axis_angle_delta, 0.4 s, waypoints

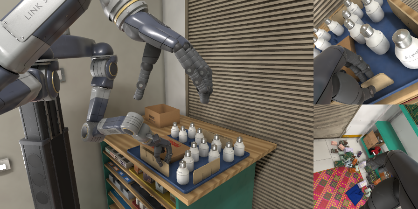R 482 -344 435, 0 0 -100, 100 0 0, 96, tips 15 -12 123, 21 106 124, 4 106 125, -13 107 122, -28 104 102. L 382 58 59, 4 5 -100, -63 -77 -6, 13, tips 15 -33 125, 24 -60 125, 6 -61 126, -10 -40 66, -21 -39 60. Base. Camera 539 -701 510, -22 94 -25, 98 21 -4

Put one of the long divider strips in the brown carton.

right position: 0.0 -0.1 0.0; rotation: -0.33 -0.94 0.05 0.1
left position: 0.0 0.0 0.0; rotation: -0.95 -0.10 -0.28 0.1; gripper: 0.3; thumb: 0.0 -0.6 0.0; index: 0.0 0.4 0.0; middle: 0.0 0.5 0.0; ring: 0.0 0.0 0.0; little: 0.0 0.0 0.0
base: 0.0 0.0 0.0
